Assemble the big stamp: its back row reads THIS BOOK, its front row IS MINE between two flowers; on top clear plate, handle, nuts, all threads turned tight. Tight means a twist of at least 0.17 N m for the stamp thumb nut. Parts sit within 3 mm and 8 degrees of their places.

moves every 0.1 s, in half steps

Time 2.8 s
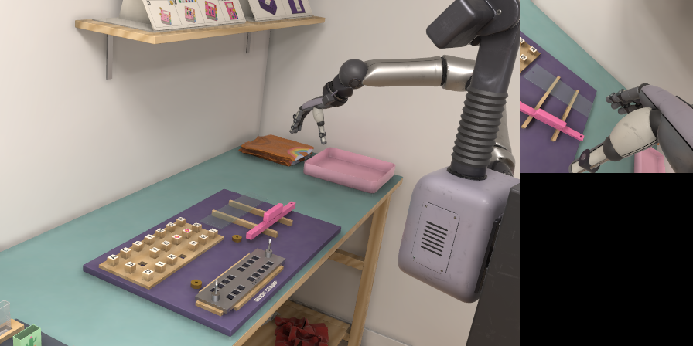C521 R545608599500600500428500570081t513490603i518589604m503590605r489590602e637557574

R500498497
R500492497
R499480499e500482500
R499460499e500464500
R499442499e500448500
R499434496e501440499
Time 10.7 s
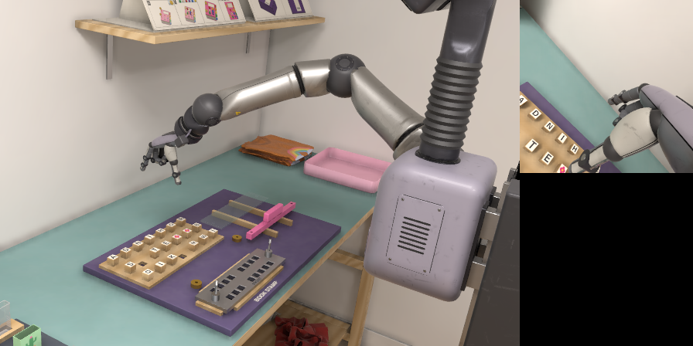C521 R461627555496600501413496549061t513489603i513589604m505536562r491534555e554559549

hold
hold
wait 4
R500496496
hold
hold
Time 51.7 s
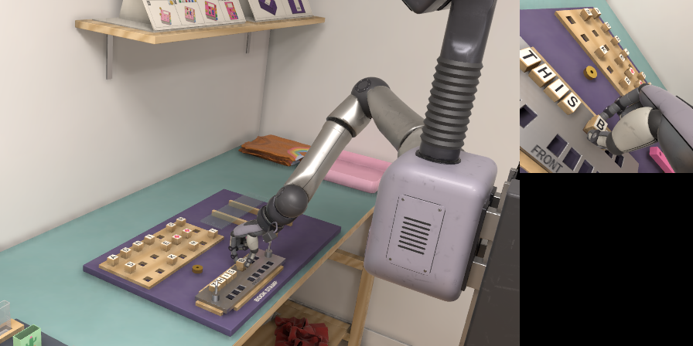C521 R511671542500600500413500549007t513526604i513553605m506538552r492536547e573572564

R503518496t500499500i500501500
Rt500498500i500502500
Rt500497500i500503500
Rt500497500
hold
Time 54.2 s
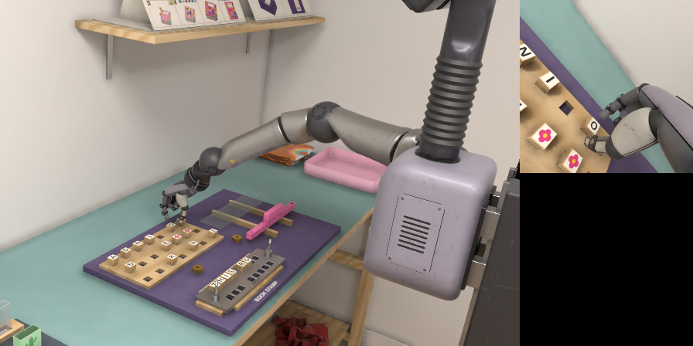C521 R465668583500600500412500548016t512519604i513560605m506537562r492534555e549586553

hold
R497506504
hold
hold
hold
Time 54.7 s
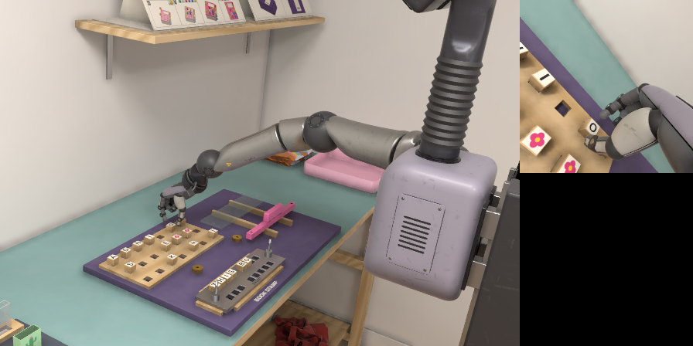C521 R464669584500600500413500548016t512519604i513560605m506537562r492534555e548591552

R501512497
R501522497t500505499i500496499m500500499
R501524497t501503500i500497500m499500500
R501516497t501504500i500496500
Rt500503501
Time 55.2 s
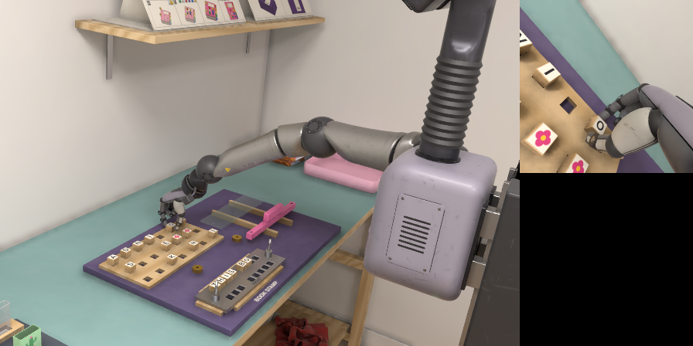C521 R464673584500600500413500549012t513522604i513557605m505537562r492534555e547594551

R501498497t500503500i500496500
R501486497t500503500i500496500
R503470496t500505500i500496500
R511448492t500501500i500499500
R526434482t500506498i500494498m501500499r500500499
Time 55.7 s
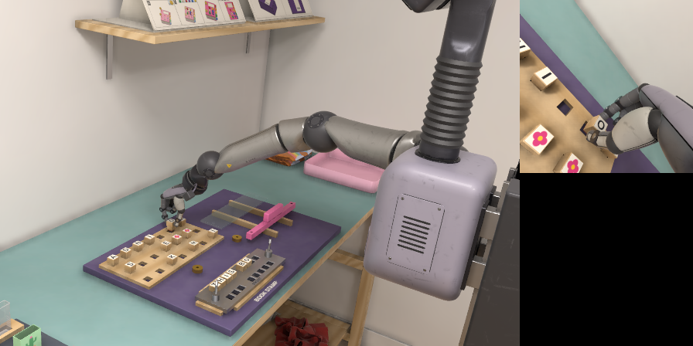C521 R465669584500600500413500549008t513525605i513554606m505537562r492534555e548591552

R555436462t501510496i502489496m501500497r500500497
R584454444t501512496i502488496e530362500
R606474435t501512496m500500497e532368492
R616490432m500500497r500500498e551402507
R619498430r500500498e581442534
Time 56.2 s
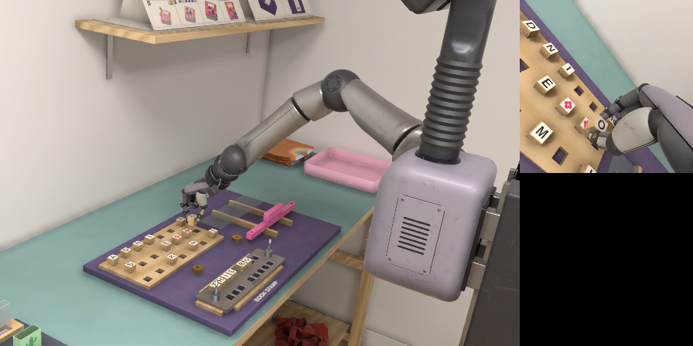C521 R481661574500600501413499549006t513526604i513553605m506537558r492534552e554568553

R621500425m500500497r500500498e602474552
R619498421e609490553
R619496417m500500497r500500498e611500548
R615498419e605506540
R610502421e594514532
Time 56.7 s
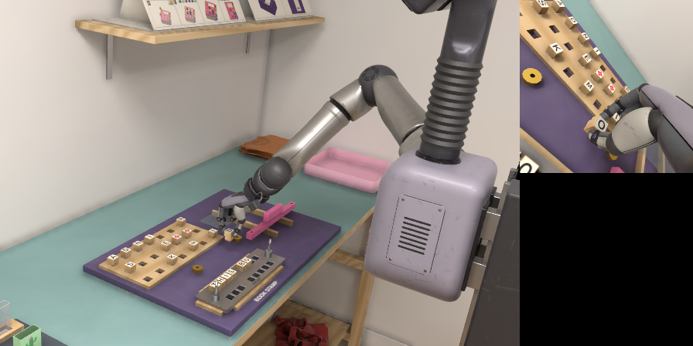C521 R505662560500600500413500549006t513526604i513553605m506537554r492534549e575565563

R594510434m500501498r500501499e574520524
R573518450e556524520
R547520469
R525514482
Rr500501499
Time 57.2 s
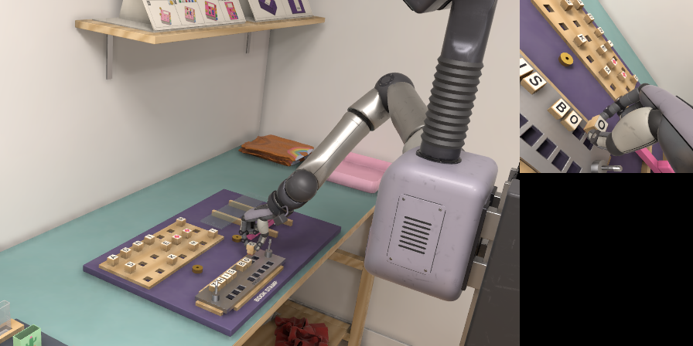C521 R516665552500600500413500549006t513526604i513553605m506538552r492535548e586569567

hold
hold
R501502497
R501516497500502500500
R500530496
R500540496
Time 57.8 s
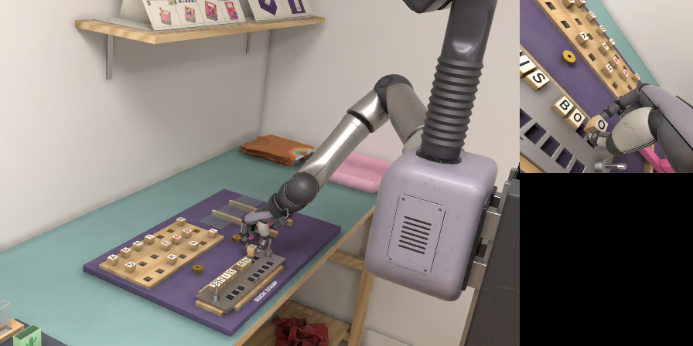C521 R517667552500600500413500549006t513526604i513553605m506538552r492536547e585571567

R500538496500502500500t501509498i501491498
R501530497t500503499i500497499
R501518497t500499500i500501500
Rt500497500i500502500
R501502497
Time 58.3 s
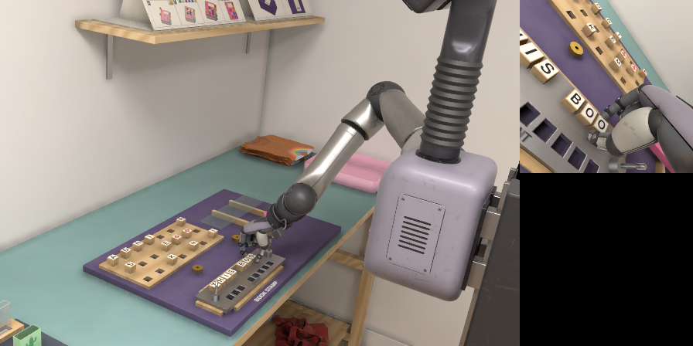C521 R517672552500600500413500550009t513525604i513555605m506538552r492536547e582574567

hold
hold
R501486497
R496470497t500498500i500502500
R474456493
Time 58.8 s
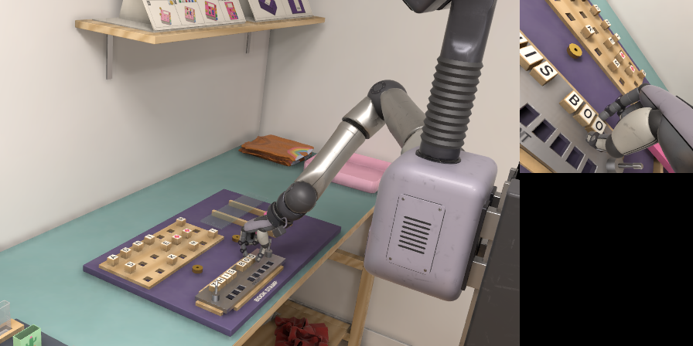C521 R517671552500600500413500550011t513523604i513556605m506538552r492536547e583574567

R443452490t500497500i500503500m500499504r500499504
R406462484t500497500m500500505e424472472
R376476479500498500500m500500505r500499505
R358488475m500500505r500499505
R350496473500498500500m499500504
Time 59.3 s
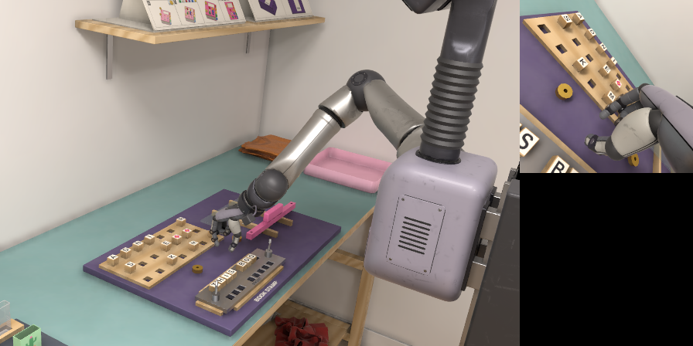C521 R497665549500600500413500549016t513520604i513559605m506537559r492534554e569568562

R351500470500498500500m499499504
R357506469r500500501e389524432
R381518472501498502500
R412528479i499500500
R448526487
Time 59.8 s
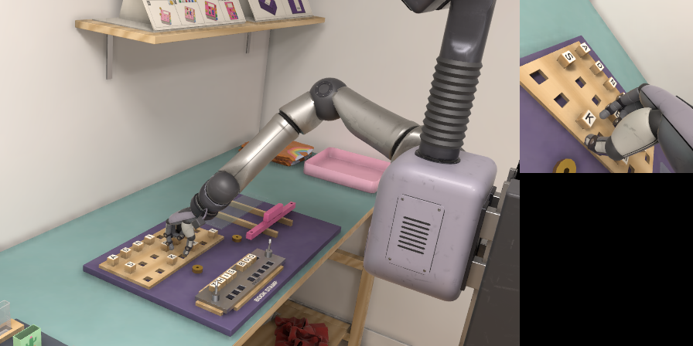C521 R474667545501600500413501548015t513520604i513559605m505536562r492534555e548572549

hold
hold
hold
hold
R500512500t500501501i500498500
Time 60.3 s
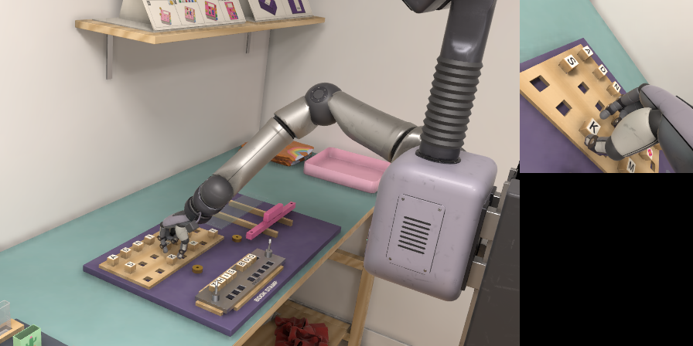C521 R471669544500600500412500548015t513520604i512559605m505536562r492534555e546575548

R500524500500498500500t500503500i500495499
R500524500t500502500i500496500
R500516500t500505500i500495500
hold
R501500497i500495500
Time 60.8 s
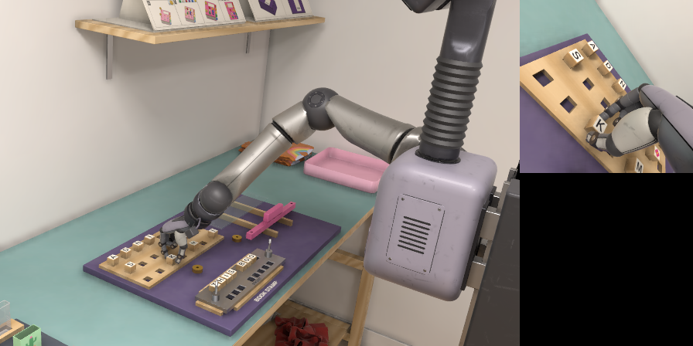C521 R471673544500600500412500548008t513524604i513554605m505536562r492534555e545578547

R501486497t500504500i501495500
R501470497t500503499i500496499
R512448501t500508497i501492497m500500498r500500498
R531436506t501513496i502488495m501500497
R565440516r500500497
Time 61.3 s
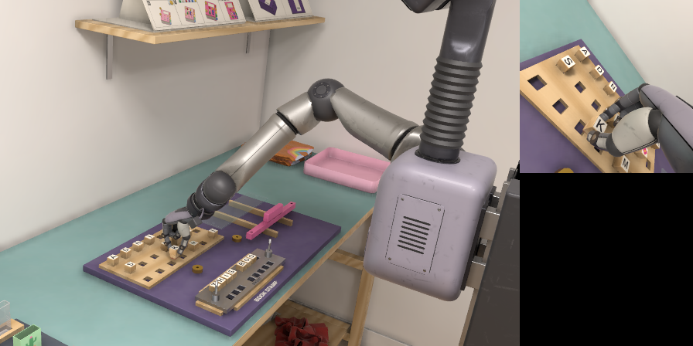C521 R473666545500600500412500548006t512525604i513552605m505536560r492534554e547573548

R599454525m500500497
R625474531m500500497r500500498e604468565
R635486533r500500498e617482567
R640496534
R639498533m500500497r500500498
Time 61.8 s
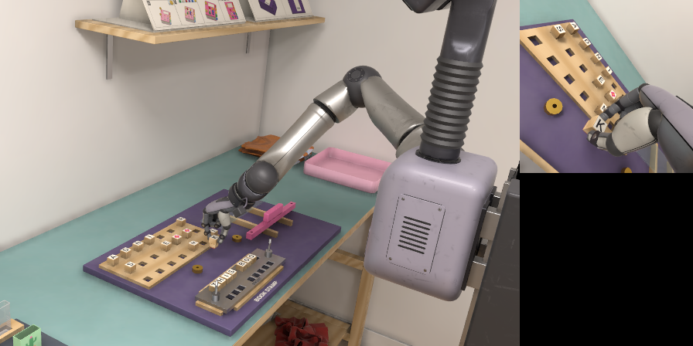C521 R497661552500600500412500548006t512525604i513552605m506536557r492534551e566566560

R634502531
R625506527r500500498
R601516519
R573522514m500501499r500501498
R541520505
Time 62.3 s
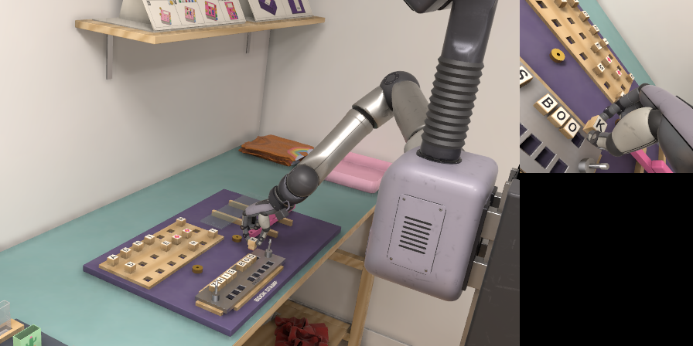C521 R518664557500600500412500548006t512525604i513552605m506537554r492534548e588568567

hold
hold
Rt502513497m500501499r500501499
R502500499
hold
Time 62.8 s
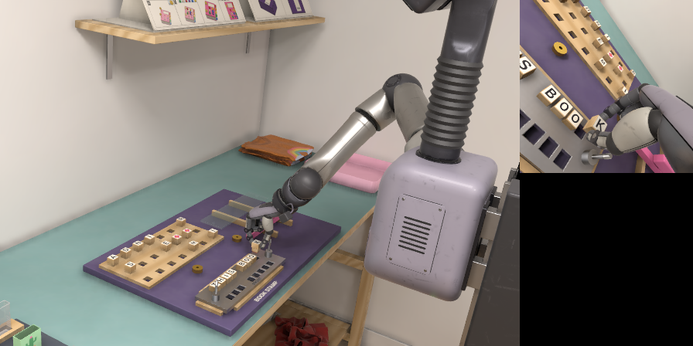C521 R519665557500600500412500548007t513526604i513552605m506538553r492536547e590569567

R500502500500502500500
R500514500500504500500
R502528499500506500500
R501538497500506500500e490534507
R501538497t501509497i501491498
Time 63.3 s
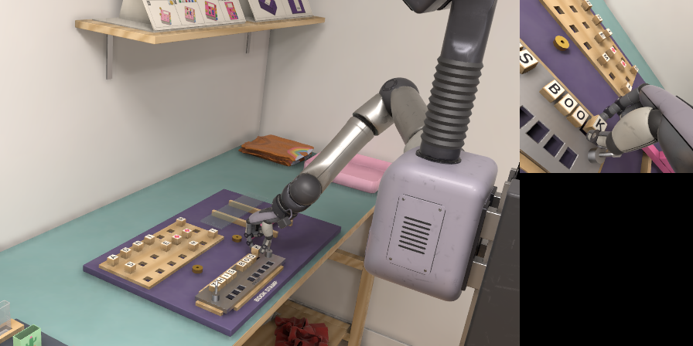C521 R519669557500600500413500550007t513526605i513552605m506538553r492536547e589572568

R499528498t500503499i500497499
R501518497t500499500i500501500
Rt500498500i500502500
Rt500497500i500503500
Rt500497500
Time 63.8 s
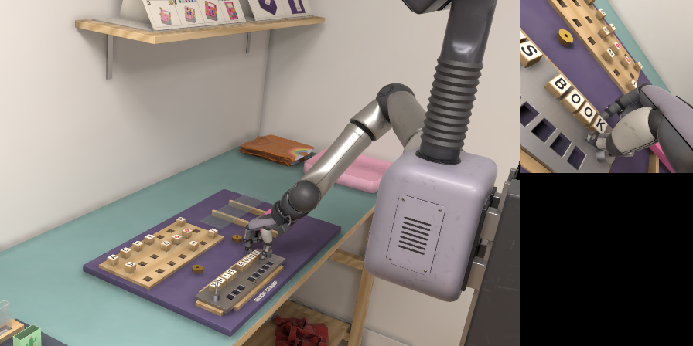C521 R519672557500600500414500550011t513523605i513555605m506538553r492536547e588575568

hold
Rt500498500m500499504r500499504
Ri500501500m500498506r500498505
R500496500m500498506r500498506
R500484500i500501500m500500505r500499505
R497470499t500498500i500502500m500500504r500500504
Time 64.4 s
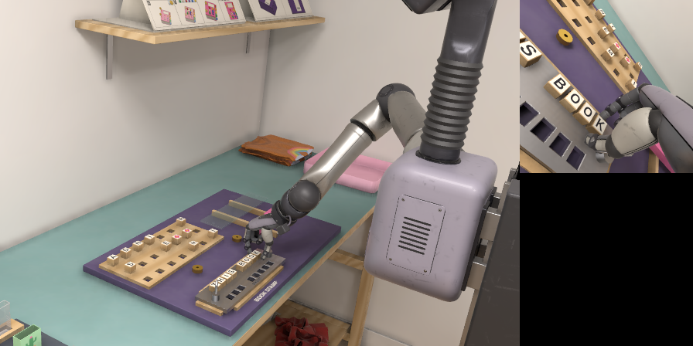C521 R520672557500600500414500550013t513521604i513557605m506536559r492533553e588575568

R479460502i500502500m500500502
R455456508m500500502
R421464517
R393474525500498500500e409472473
R376486527e392484467
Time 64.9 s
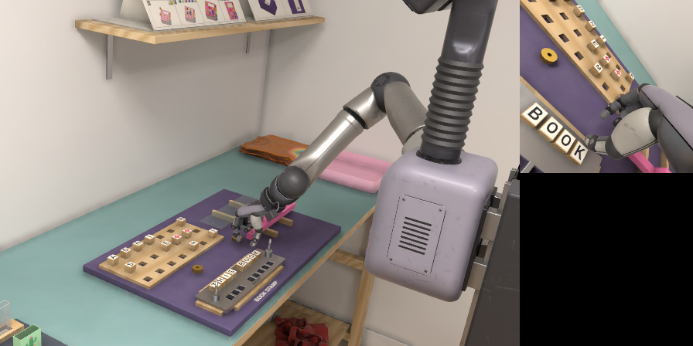C521 R510665560500600500414500550016t512519604i513559605m506536562r492534555e581568566

R368494529e386494460
R366496530500498500500e384500451
R366498528e383506442
R370502528
R377508524501498502500
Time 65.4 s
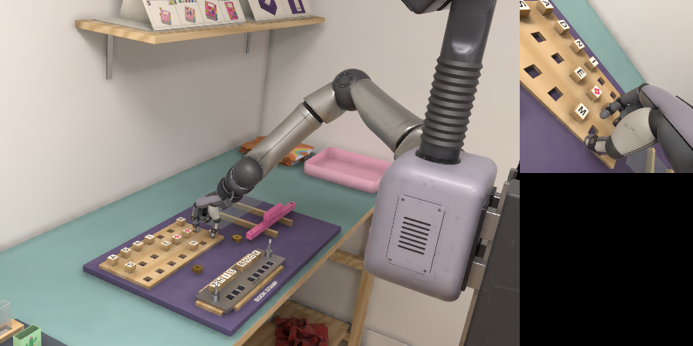C521 R487665565501600499413501549016t512519604i513559605m506536562r492534555e558568556

R399518519
R425524512502498504500
R455520505
R479512502
hold
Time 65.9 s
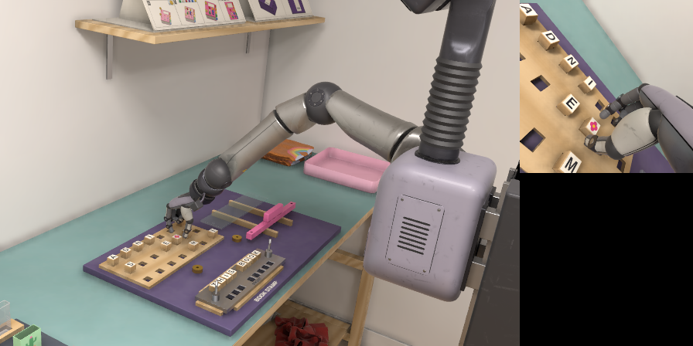C521 R471669569500600500412500548016t512519604i513559605m506536562r492534555e546575548

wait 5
R502498499
hold
hold
R502498499
hold
hold
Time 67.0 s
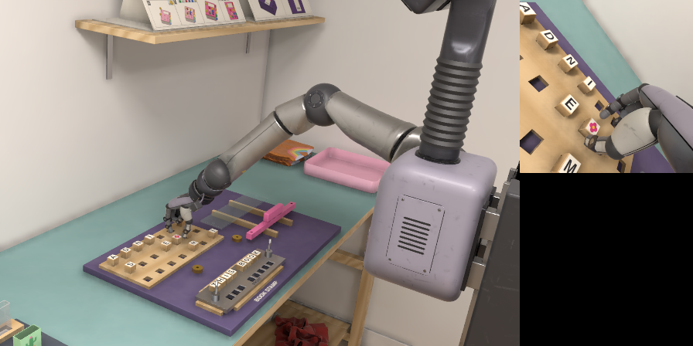C521 R470669569500600500412500548016t512519604i513559605m506536562r492534555e546575548

R501512497t500503500i500498500
R501522497500498500500t501508499i501494499m500500499r500500499
R501524497t500505500i500496500m499500500r500500501
Rt500504500i500496500
Rt499502500m500500501r500500501
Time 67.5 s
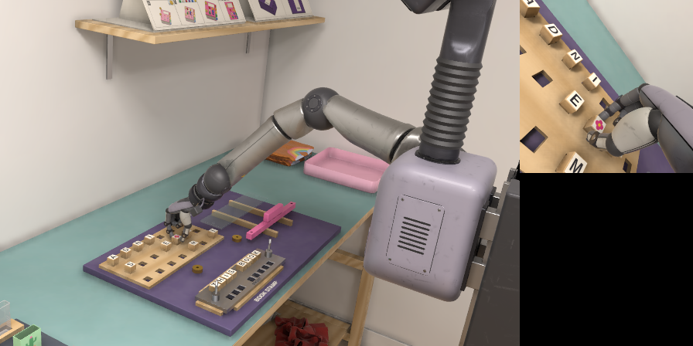C521 R470673569500600500412500548009t513524604i513555605m505536562r492534556e545578547

Rt500503500i500496500
R501486497t500500499i499500500
R502470495t501505499i501495499m500500499r500500499
R509446484t501509497i501491497m500500497r500500497
R522432464t501512497i502488496
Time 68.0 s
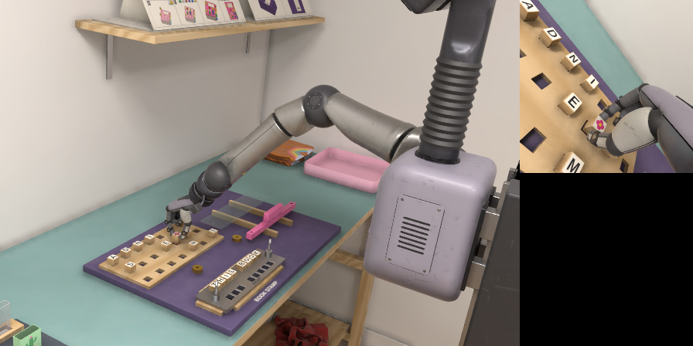C521 R471670569500600500412500548007t513526604i513554605m505536561r492534555e546575548

R543440432m500500497
R564458403t501512497m500500497r500500498
R575476381r500500498e549456524
R579486372500500500500m500500497r500500498e544472524
R579492368r500500498e533484519
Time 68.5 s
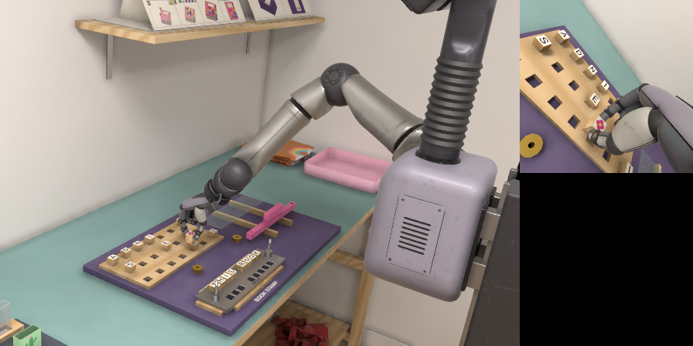C521 R482662552500600500412500548006t513526604i513553605m506537557r492534551e554564551

R581496367
R581496367m500500498r500500498
R582498368
R579502372
R575506381m500501498r500501498e473512483
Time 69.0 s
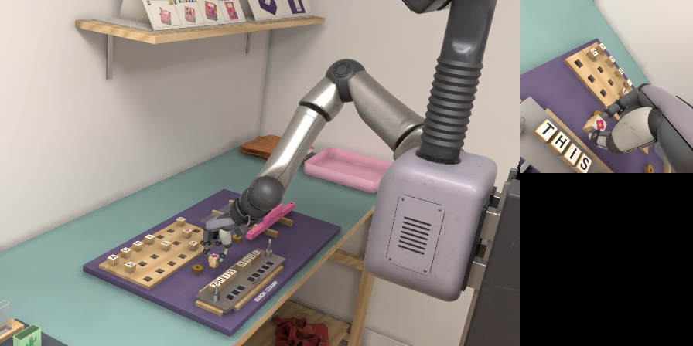C521 R497661527500600500412500548006t513526604i513553605m506537554r492534549e555562551

R561516402
R546522428
R529520456
Rr500501499
hold
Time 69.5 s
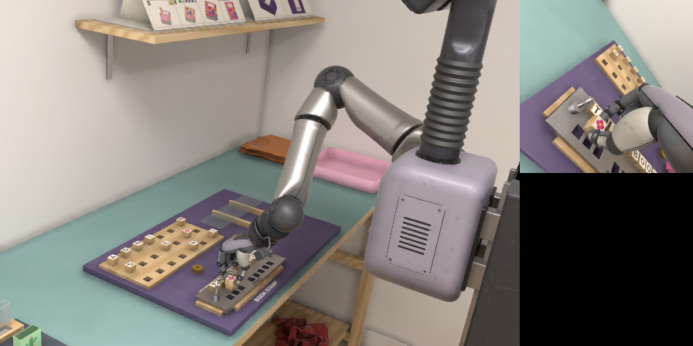C521 R506665513500600500412500548006t513526604i513553605m506538553r492535547e550566548

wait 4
R499498498
R499500498
hold
R499500498
hold
hold
R499514498500502500500
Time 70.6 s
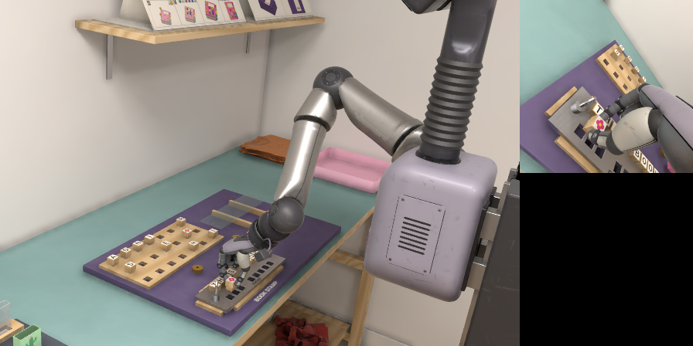C521 R506665513500600500412500548006t513526604i513553605m506538553r492536546e550566548

R500528500
R500538500
R500538500t501509498i501492498
R501528497t500503499i500497499
R501518497t500499500i500501500
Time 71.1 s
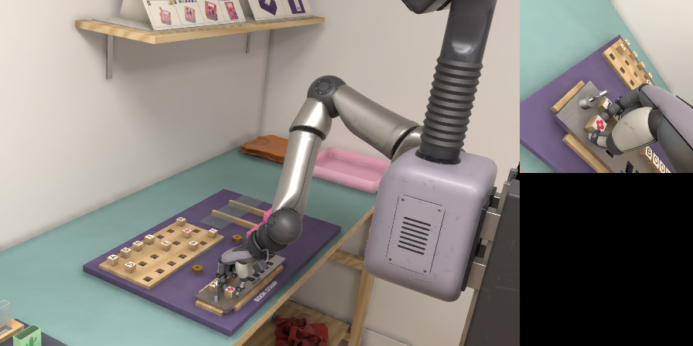C521 R506671513500600500413500548007t513526604i513554605m506538553r492536546e547571548

Rt500498500i500502500
Rt500498500i500503500
Rt500498500
Ri500501500
Rt500498500m500500502r500499502
Rm500500505r500499504
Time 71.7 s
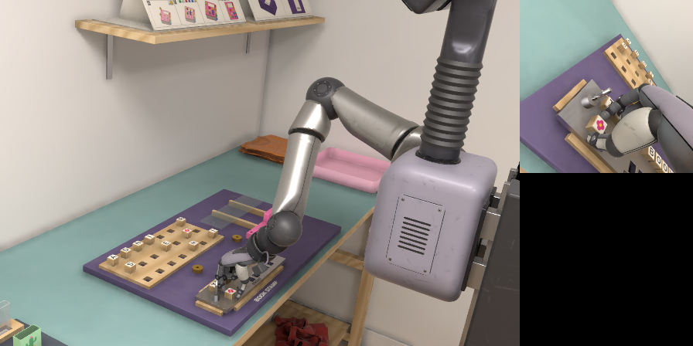C521 R506672513500600500413500549011t512523604i513557605m506538553r492536546e547572548

R501496497i500501500m500498506r500498507
R501486497t500499500m500499506r500499506
R498472501t500497500i500503500r500499505
R483460516
R466456534m500500502e525464509
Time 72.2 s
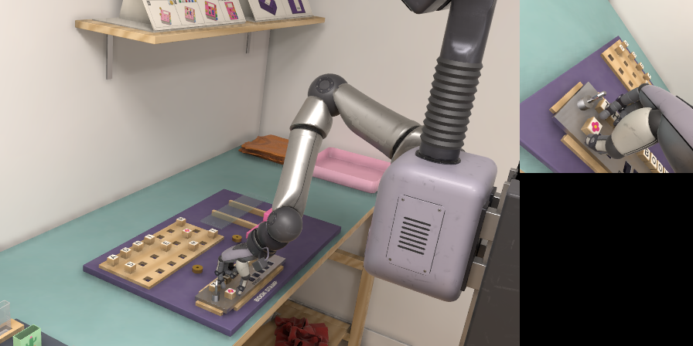C521 R506669513500600500413500548015t512520604i513559605m506536560r492533555e548569548

R440464559e527470513
R423476577
R410488591
R404492596m500501501
R403496599
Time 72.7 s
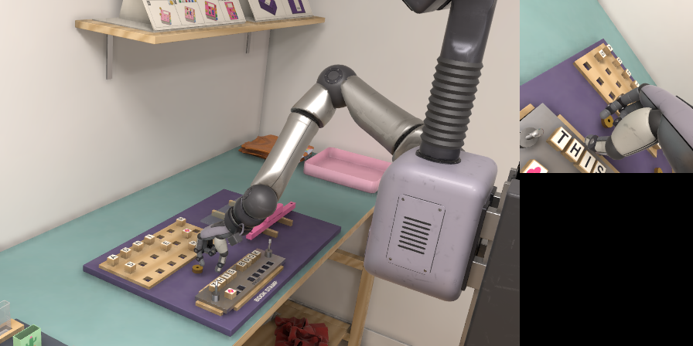C521 R492665528500600500413501549016t512519604i513560605m506536562r492533555e551565549

R401496600e484512491
R401498600
R401498600
R403498599
R402496597e459546474
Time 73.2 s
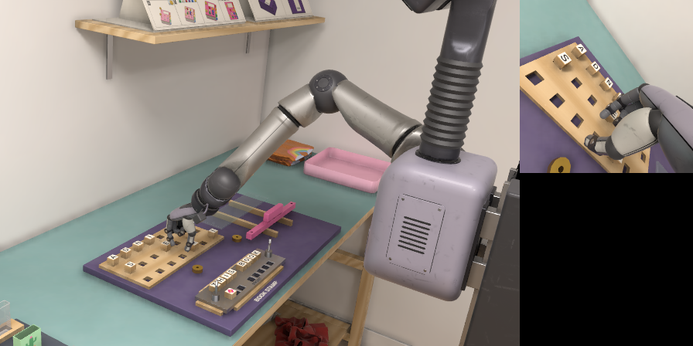C521 R473665547501600499413501549017t512519604i513560605m506537563r492533555e546568545

R403498594e466572486
R406504588501498502500
R426518573
R448528555
R472526533
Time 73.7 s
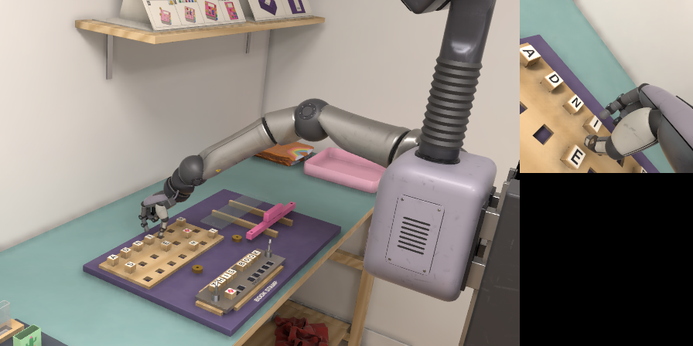C521 R456667563501600500412501548017t512519604i513560605m506537563r492533555e541585544

hold
hold
hold
hold
hold
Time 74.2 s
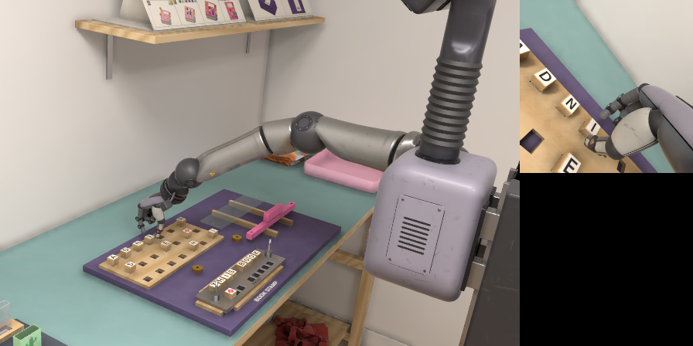C521 R454669565500600500412500548017t512519604i513560605m506537563r492533555e540590543

R501512497t501502500i500499500
R500524500t501507499i501495499m500500498r500501499
R500526500501502502500t500505500i499496500m499500500r500501500
Rt500504500
Rt499502501i499498501r500500501
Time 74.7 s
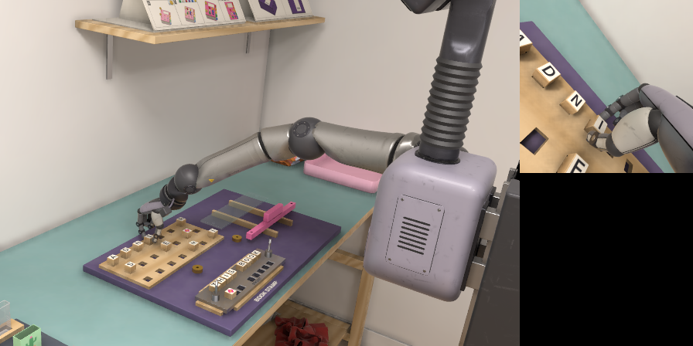C521 R454673566500600500413500548009t513524604i512556605m505537562r492534555e539593542

R501498497500500500500t500503500i500496500
R503486496t500504500i501495500
R503470496t500501500
R511448490t501505499i501495499
R522434477t501510497i501491497m500500497r500500498
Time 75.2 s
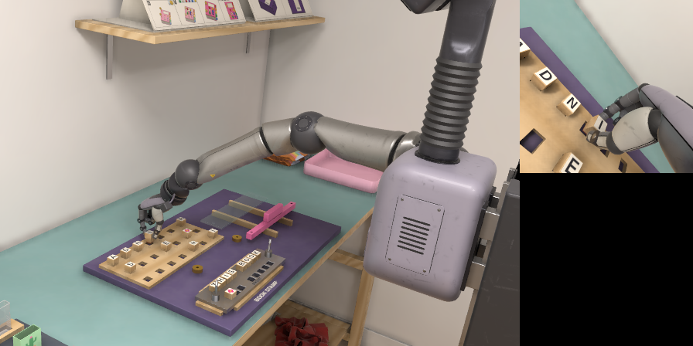C521 R454670565500600500412500548008t512525605i513554606m505537562r492534556e540590543

R549438451t501514495i501488496
R578454429r500500497
R600474415t501514496i502488496m500500497
R612490407r500500498
R617498404r500500498
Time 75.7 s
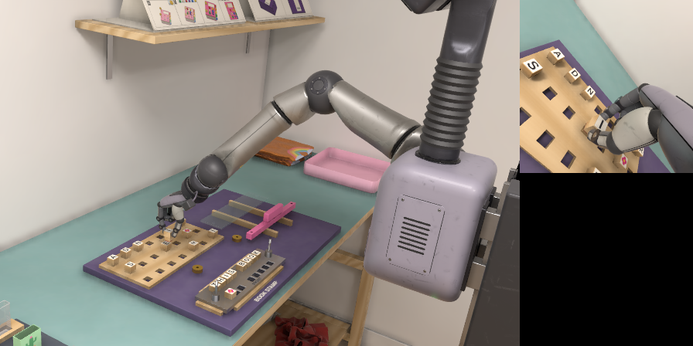C521 R470662552500600500412499548006t513527604i513553605m505537558r492534552e544568543

R615500401m500500497r500500498
R612498400
R609496397i502487496r500500498e541478526
R608496400m500500498r500500498e535486524
R608498400e525494516
